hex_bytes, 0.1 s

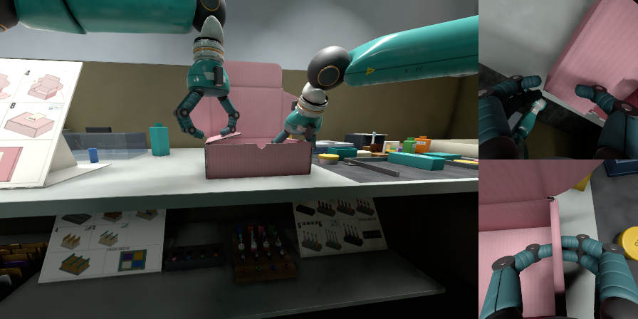R 149 79 472, -7 78 62, 99 0 12, 4, tips 0 -12 128, 12 10 130, -12 10 130. L -62 24 355, -1 100 3, 79 -1 62, 46, tips 0 33 130, 12 -31 130, -12 -31 131. Base. Head 0 12. Camera 113, 0 20 98, 100 0 0

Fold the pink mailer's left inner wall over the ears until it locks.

7FC800805800800800FFF80080080080080080080080080085181F8167C985A9579F5800800800800800800800800800800800800800800
